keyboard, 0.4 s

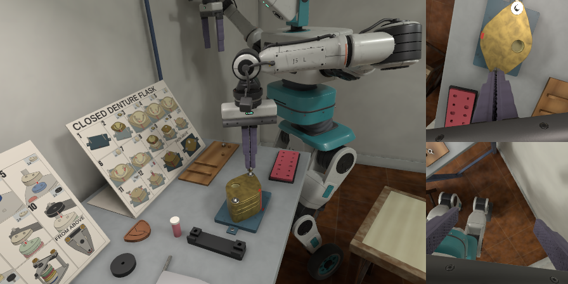R -11 161 1182, 0 100 0, -41 0 91, 128. L 64 384 602, 0 100 0, -100 0 2, 3. Base. Camera 497, -4 46 89, 100 9 0

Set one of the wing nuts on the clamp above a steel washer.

L> f7 x3
